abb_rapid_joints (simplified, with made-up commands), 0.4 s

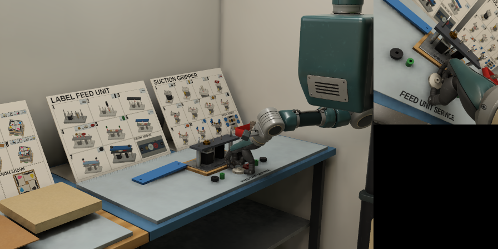R joints 20 40 -61 117 1 -74 68, 428 -81 8, 1 0 -100, 100 -1 1, 24, tips 16 20 107, 16 74 108, 6 44 68, -10 40 61, -21 40 55. Torso joints 770. Base. Camera -529 1175 597, 67 -70 -26, -72 -69 0
MoveAbsJ [19.6,39.9,-60.6,116.9,1.3,-74.2,67.8], v10, fine, tool0;
g_MoveTo 24.2;
Set_thumb [16.2,19.6,106.6];
Set_index [16.4,73.8,107.5];
Set_middle [6.2,43.6,68.3];
Set_ring [-9.7,40.1,61.0];
Set_little [-21.1,39.6,55.2];
Set_torso [769.9];
Set_base [0.0,0.0,0.0];

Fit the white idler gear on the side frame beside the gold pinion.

MoveAbsJ [19.9,40.2,-60.1,118.2,2.0,-75.4,67.4], v30, fine, tool0;
g_MoveTo 20.7;
Set_thumb [16.2,21.3,106.4];
Set_index [16.4,69.9,106.3];
Set_middle [6.2,43.6,67.3];
Set_ring [-9.8,41.2,59.9];
Set_little [-21.2,40.8,53.5];
Set_base [-0.1,0.0,0.0];
